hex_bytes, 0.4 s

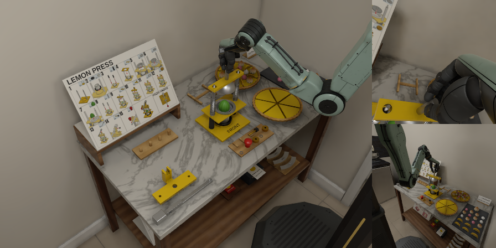R 156 803 1110, 1 100 5, -29 -4 96, 5, tips 20 43 149, 31 65 150, 8 69 151, -13 51 67. Base. Camera 1116, -1 71 70, 100 1 0

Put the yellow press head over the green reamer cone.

80180183B800800800FFF800800800800800800800800800800800800800800800
